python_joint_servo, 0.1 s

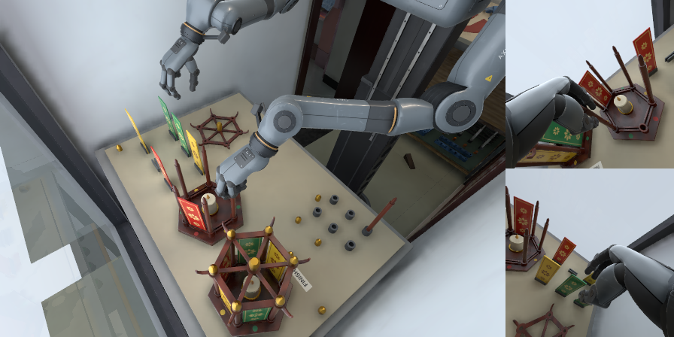R joints 9 32 -18 105 18 -69 28, 584 -269 266, -1 1 -100, 100 0 -1, 34, tips 17 22 124, 26 72 125, 6 72 124, -13 41 67. L joints 25 11 -41 77 -3 -58 48, 629 43 190, 4 -1 -100, -100 6 -4, 15, tips 16 -31 124, 25 -63 125, 6 -63 125, -13 -41 62. Torso joints 898. Base. Camera 827 353 748, -39 -47 -79, -80 60 4
right.servo_j([0.159, 0.562, -0.309, 1.835, 0.321, -1.196, 0.484])
right.gripper.move(0.034)
right.move_thumb(0.017, 0.022, 0.124)
right.move_index(0.026, 0.072, 0.125)
right.move_middle(0.006, 0.072, 0.124)
right.move_ring(-0.013, 0.041, 0.067)
left.servo_j([0.441, 0.199, -0.715, 1.337, -0.049, -1.017, 0.830])
left.gripper.move(0.015)
left.move_thumb(0.016, -0.031, 0.124)
left.move_index(0.025, -0.063, 0.125)
left.move_middle(0.006, -0.063, 0.125)
left.move_ring(-0.013, -0.041, 0.062)
torso.move(0.898)
base.move(0.000, 0.000, 0.000)

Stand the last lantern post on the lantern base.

right.move_thumb(0.017, 0.021, 0.123)
left.servo_j([0.442, 0.204, -0.708, 1.368, -0.041, -1.045, 0.820])
left.gripper.move(0.014)
left.move_index(0.025, -0.062, 0.125)
left.move_middle(0.006, -0.062, 0.125)
left.move_ring(-0.013, -0.040, 0.066)
